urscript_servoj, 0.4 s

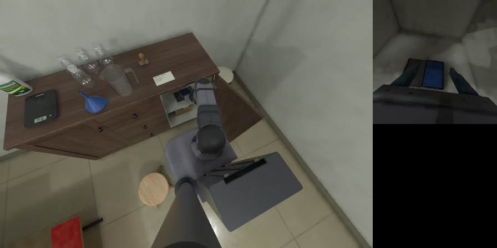R joints 24 99 67 -29 -39 8, 639 -163 470, 79 -1 -62, -1 -100 1, 100. Torso joints 687. Camera -8 125 1431, 34 -15 -93, -41 -91 0
servoj([0.4130, 1.7207, 1.1719, -0.5041, -0.6834, 0.1398])
rq_move(56)
set_torso([0.687])

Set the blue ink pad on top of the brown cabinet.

servoj([0.4082, 1.7526, 1.1335, -0.5018, -0.6771, 0.1428])
